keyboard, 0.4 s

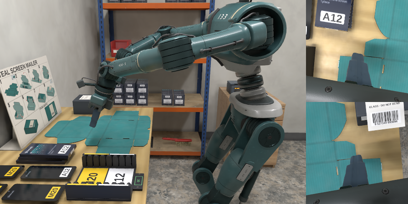R -212 363 1258, -35 94 1, -7 -3 100, 0. L -220 366 893, -34 94 -1, 12 5 99, 0. Base. Camera 1252, 0 30 95, 100 0 0

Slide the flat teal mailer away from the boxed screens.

R> a4 f44 w11 k1 e5 l5 L> a1 f44 i2 q5 l5
